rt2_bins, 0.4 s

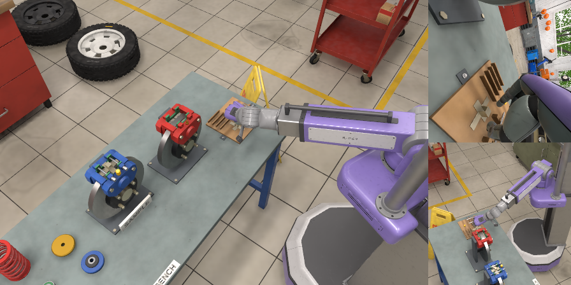R 587 299 51, 21 -49 -85, 92 40 0, 14, tips 15 24 122, 15 70 123, 6 37 87, -8 31 78, -19 32 71. Base. Camera -232 889 1214, 52 -31 -79, -51 -86 0

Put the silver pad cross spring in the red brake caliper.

0 128 128 112 128 128 128 238 128 131 127 128 124 127 128 127 127 128 128 128 129 128 128 128 128 128
